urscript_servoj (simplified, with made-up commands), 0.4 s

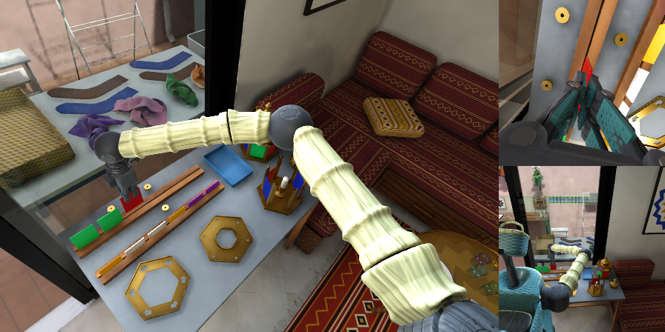R joints 88 21 76 78 -88 -76 139, 854 -10 134, 0 0 -100, -99 -13 0, 2. Torso joints 761. Base. Camera 278 83 948, 42 -48 -77, -63 -76 13
servoj([1.5434, 0.3695, 1.3252, 1.3555, -1.5408, -1.3212, 2.4276])
rq_move(250)
set_torso([0.761])
set_base([0.000, 0.000, 0.0000])

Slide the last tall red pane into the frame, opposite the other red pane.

servoj([1.6041, 0.4084, 1.3511, 1.4136, -1.5043, -1.3788, 2.4371])
rq_move(255)
set_torso([0.762])
set_base([0.000, 0.000, -0.0004])
